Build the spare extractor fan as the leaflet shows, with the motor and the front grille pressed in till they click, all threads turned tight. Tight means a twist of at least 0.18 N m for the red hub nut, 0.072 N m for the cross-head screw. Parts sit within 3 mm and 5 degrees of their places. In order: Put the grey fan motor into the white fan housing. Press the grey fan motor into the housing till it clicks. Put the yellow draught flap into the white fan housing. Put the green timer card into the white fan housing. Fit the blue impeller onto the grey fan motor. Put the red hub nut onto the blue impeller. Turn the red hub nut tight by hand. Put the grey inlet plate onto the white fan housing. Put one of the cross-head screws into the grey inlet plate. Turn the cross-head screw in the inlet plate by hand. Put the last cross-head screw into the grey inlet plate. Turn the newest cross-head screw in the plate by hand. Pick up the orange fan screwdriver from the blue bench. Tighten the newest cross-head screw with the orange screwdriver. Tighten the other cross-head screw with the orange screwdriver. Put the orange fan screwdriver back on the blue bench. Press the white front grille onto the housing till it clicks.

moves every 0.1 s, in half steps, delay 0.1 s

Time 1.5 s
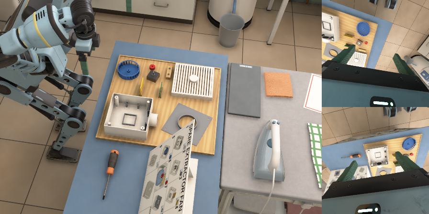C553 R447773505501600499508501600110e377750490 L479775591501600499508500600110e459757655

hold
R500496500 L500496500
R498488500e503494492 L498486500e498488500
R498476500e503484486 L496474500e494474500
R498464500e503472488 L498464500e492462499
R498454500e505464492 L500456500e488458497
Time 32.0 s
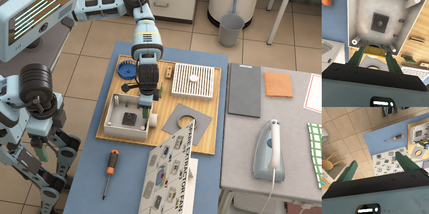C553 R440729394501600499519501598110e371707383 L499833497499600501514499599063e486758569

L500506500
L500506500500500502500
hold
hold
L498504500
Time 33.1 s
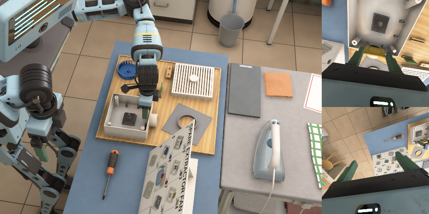C553 R440729394501600499519500598110e371707383 L499834497499600501514499599063e486758569

L502500502
L500500504
hold
L498500500
L500502498
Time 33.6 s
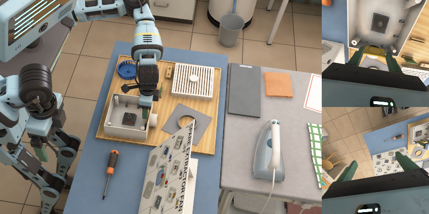C553 R440729393501600499519500598110e371707383 L499834497499600501514500599063e486758569

hold
L500502500
hold
hold
L500518500
L500538500e503514492
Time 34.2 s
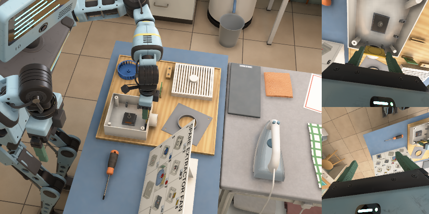C553 R440729394501600499519501598110e371707383 L499835497499600501514499599063e486759569

L500546500
L500540500
L500526500
L500508500
hold
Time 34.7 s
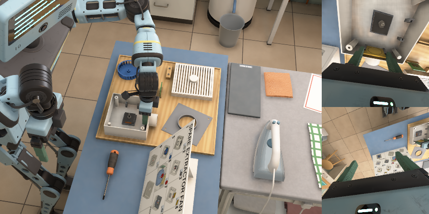C553 R440729394501600499519501598110e371707383 L499844497499600501514499599063e487763567

hold
hold
L500500500500500500510
hold
hold
hold
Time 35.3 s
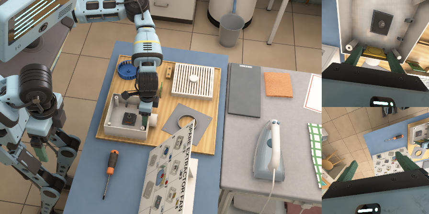C553 R440729394501600499519500598110e371707383 L499844497499600501513500599073e487763568

hold
hold
hold
L500486500
L500470502
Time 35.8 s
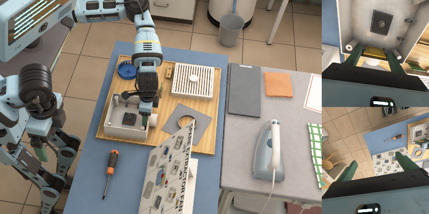C553 R440729394501600499519500598110e371707383 L499844497499600501513499599073e487763568

L503454508
L509448519
L517458541
L525478562500500500493
L531498583e485492567
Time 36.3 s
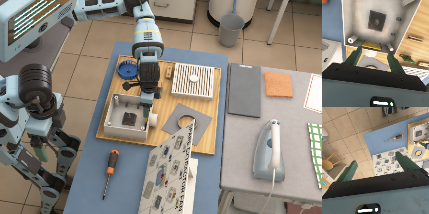C553 R440729393501600499519500598110e371707383 L500833501499600501514500599073e485758573

L535510591
L535514593
L535518593500500498500
L531522585
L526526572
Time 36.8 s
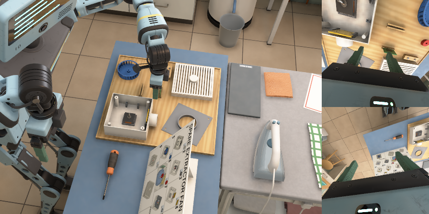C553 R440729393501600499519500598110e371707383 L509835525500600500514500599066e480759593

L520524552
L512518529
L505510512
hold
L500500500
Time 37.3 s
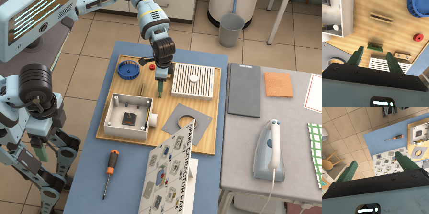C553 R440729394501600499519500598110e371707383 L514840537500600500514500599066e476763600

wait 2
L500516498
L500530496e504510494
L500532498e504510494
L500526500e502510498
L500514500e500502500
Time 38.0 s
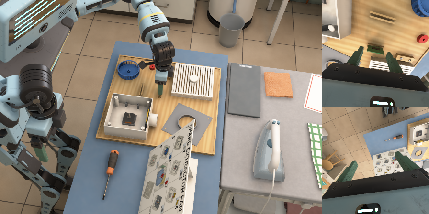C553 R440729393501600499519501598110e371708383 L514845537500600500514500599066e477764599

L500506500
hold
L500500500498500500480
hold
L500500502500500500500
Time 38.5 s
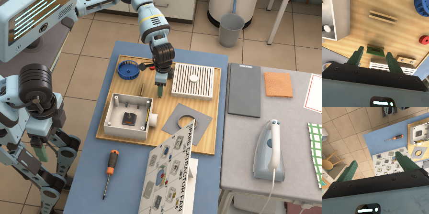C553 R440729393501600499519501598110e371708383 L514847537500600500514500599062e477765599

hold
hold
L500500500500500500495
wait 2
L500486500
L498470498500498500500
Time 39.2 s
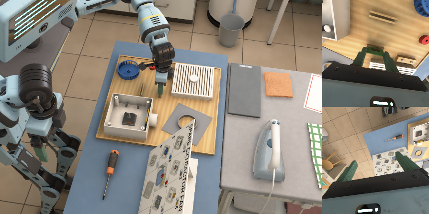C553 R440729394501600499519500598110e371708383 L514847537500600500514500599049e477765599

L491452493500486500500
L479442486500468500500
L464442473500444500500
L449450464502426500500e499464492
L441462459502416500500e501464486
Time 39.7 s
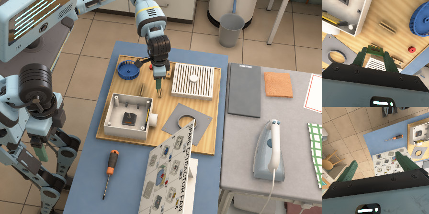C553 R440729394501600499519501598110e371708383 L508833533500600500482500598049e476759601

L441472459500410500500e503472482
L441482459500408500500e506478480
L441490461500410500500e508482475
L445494461500416500500e510486473
L447500464500420500500e509488469
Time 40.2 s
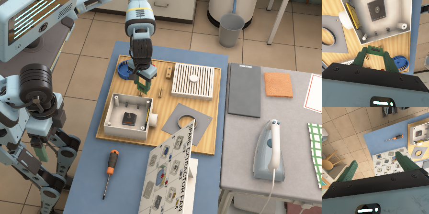C553 R440729394501600499519501598110e371707383 L492827522501600501416500554049e477752595

L458504473500436500500e508490475
L471504482498458500500e503490482
L485504491498478500500e503498490
L496502498500490500500
hold
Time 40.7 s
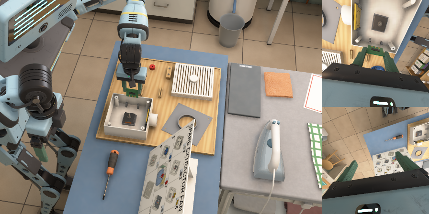C553 R440729394501600499519501598110e371707383 L484828516501600500401501515049e479749589

L500502500
hold
hold
hold
L500518500
L498536500498500502500
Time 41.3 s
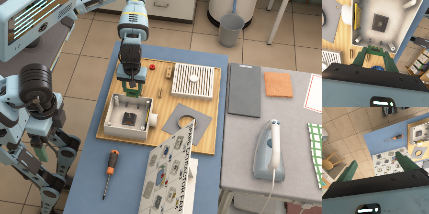C553 R440729394501600499519500598110e371707383 L484828516501600500401501514049e479749589

L498546500
L500546502498500500500
L500536500
L500524500
L500510500
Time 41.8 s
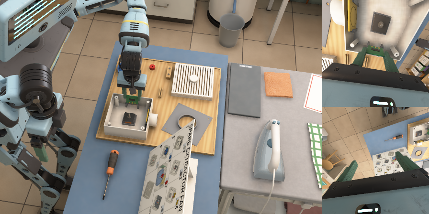C553 R440729394501600499519500598110e371707383 L484839516500600499401500514049e481756588

hold
hold
L500504502
L500502502
L502502502
hold
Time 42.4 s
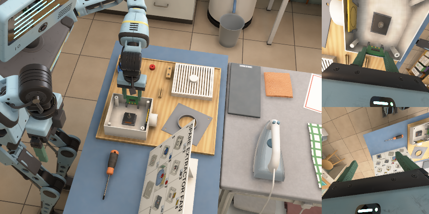C553 R440729393501600499519500598110e371707383 L484839516500600499401500514049e481756589

L500502502
L498502502
hold
L498502500
L498502498
L500502498
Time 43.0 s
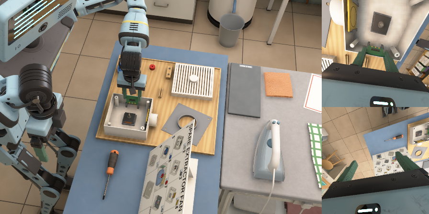C553 R440729393501600499519500598110e371707383 L484839516501600499401501514049e481756589

hold
L500504500
L500506502
Le500496500
hold
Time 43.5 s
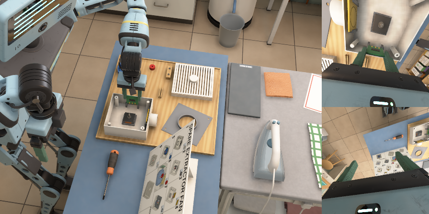C553 R440729393501600499519500598110e371707383 L484839516500600499401500514049e481756588

hold
L498504502
L498502504
L496502502
hold
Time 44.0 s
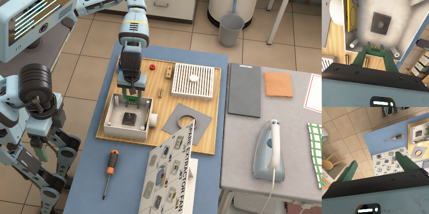C553 R440729393501600499519500598110e371708383 L483839516500600499401501514049e481755588

L498502498
L500502496
L502502496
L504502498
L504502504
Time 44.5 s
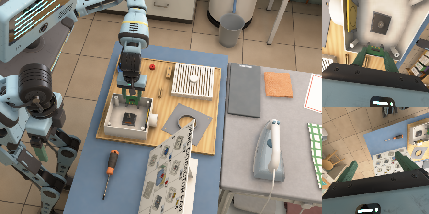C553 R440729394501600499519501598110e371708383 L483839516500600499401500514049e481755587

hold
L500504504
L498506502
hold
hold
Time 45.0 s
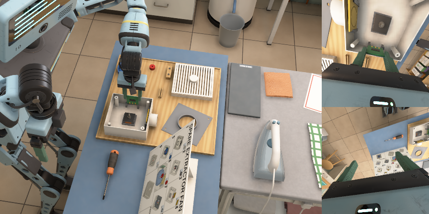C553 R440729393501600499519500598110e371708383 L484840516501600498401501514049e481756588

L496504504
L496502506
L496502502
L496500498
L498500496
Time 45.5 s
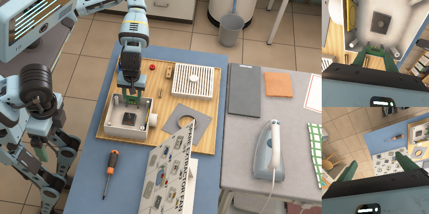C553 R440729394501600499519500598110e371708383 L483840517500600499401500514049e481756589

L502500494
L504500496
L506500500
L504500504498500500500
L504500504
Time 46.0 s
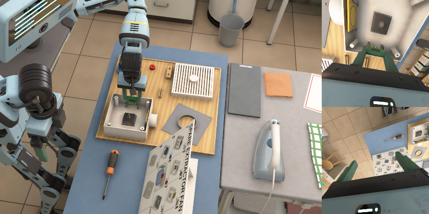C553 R440729393501600499519500598110e371708383 L484840516500600499401500514049e481756588

L500502502
L498502500
L496502500
hold
hold
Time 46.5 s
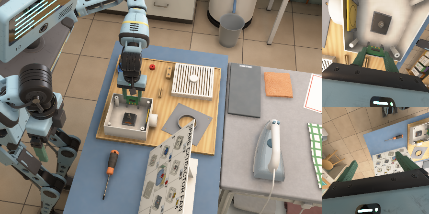C553 R440729393501600499519500598110e371708383 L484840516500600498401500514049e481756588

L500512500
L498524500
L498530502
L498528502
L500516500
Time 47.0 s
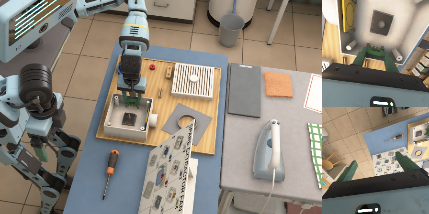C553 R440729393501600499519500598110e371708383 L483845516500600498401500514049e482759588

L500506500
hold
hold
L500502500
L500500500500500500510
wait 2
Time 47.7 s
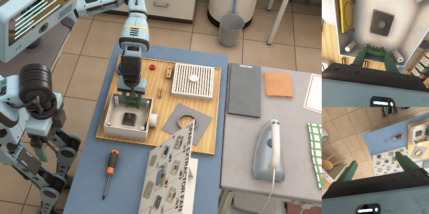C553 R440729394501600499519501598110e371708383 L483846516500600498401500514049e482760587

hold
hold
hold
L500486500
L500468502e494476504
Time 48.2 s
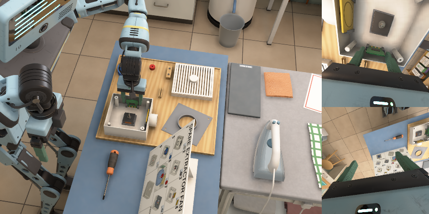C553 R440729394501600499519500598110e371708383 L483846516500600498401500514059e482760587

L500450506500502500500
L499442514500506500500
L495456536502516502500
L493476556500526502473
L492502580500534500500
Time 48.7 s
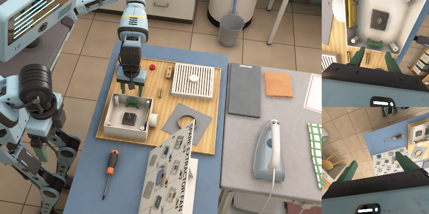C553 R440729393501600499519500598110e371707383 L483834520500600499402500520059e478753593

L491520592500540500500e455516581
L488528597502542500500e447520584
L488528597502544500500
L488526597500544500500e427542586
L488528597500544500500e419550582
